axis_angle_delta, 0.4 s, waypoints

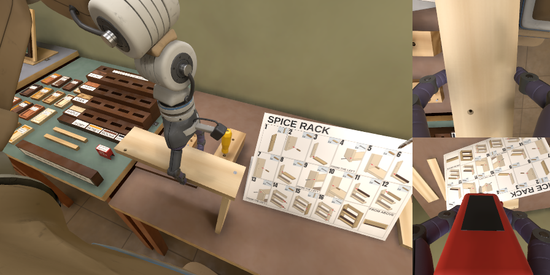R 448 -148 468, 25 0 -97, 10 99 3, 34, tips 0 -26 145, 0 25 146. L 290 204 268, 2 -11 -99, -99 -13 0, 72, tips 0 45 145, 0 -44 146. Base. Camera 86 43 642, 57 35 -74, 52 -86 0

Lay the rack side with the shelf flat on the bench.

right position: 0.0 -0.2 0.0; gripper: 2.0; thumb: 0.0 4.0 -2.0; index: 0.0 -5.2 -3.5
left position: 2.2 -15.2 0.4; rotation: 0.98 -0.07 0.18 0.2; gripper: 5.8; thumb: 0.0 -4.4 -1.3; index: 0.0 6.3 -2.9
base: 0.0 0.0 0.0
